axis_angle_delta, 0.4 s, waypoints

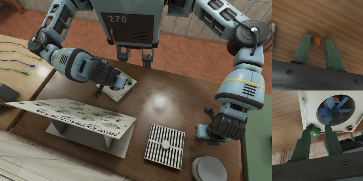R 392 1 122, -41 11 -91, -28 -96 1, 28. L 576 411 23, 0 0 -100, 0 100 0, 28. Base. Camera 727 149 668, -48 -10 -87, -15 99 -3

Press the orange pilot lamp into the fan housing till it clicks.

right position: 0.0 0.0 0.0
left position: 0.1 -0.1 -0.1; gripper: 0.0
base: 0.0 0.0 0.0
